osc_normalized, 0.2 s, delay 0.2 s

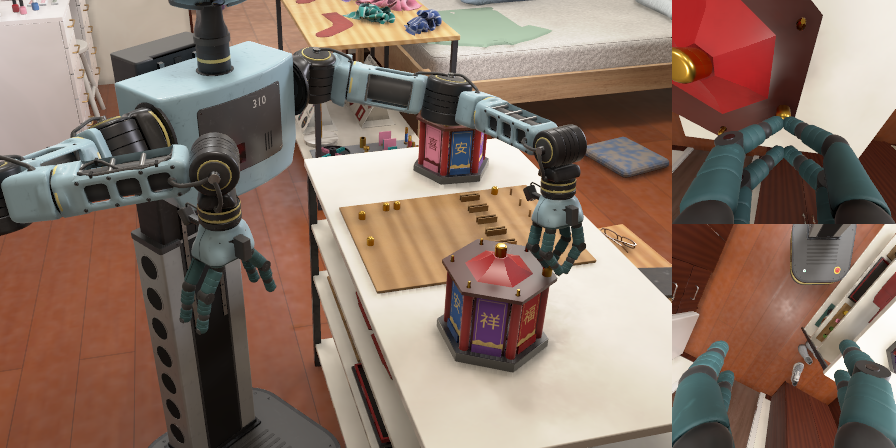R 386 -277 313, 0 0 -100, 0 100 0, 112, tips 19 -66 131, 19 66 131, -19 66 131, -19 -66 131. L 632 275 206, 15 -7 -99, 43 91 0, 0, tips 18 6 131, 19 -8 131, -19 -6 131, -19 6 131. Base. Camera 1118 -829 979, -58 63 -51, 74 68 -1

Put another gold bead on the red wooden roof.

[-0.012, 0.000, 0.004, 0.000, 0.000, 0.000, -1.00, 0.000, 0.000, 0.000, 0.000, 0.000, 0.000, 0.000, 0.000, 0.000, 0.000, 0.000, 0.000, -0.172, 0.197, -0.009, -0.004, -0.014, 0.236, 0.51, 0.000, 0.000, 0.000, 0.000, 0.000, 0.000, 0.000, 0.000, 0.000, 0.000, 0.000, 0.000, 0.000, 0.000, 0.000]
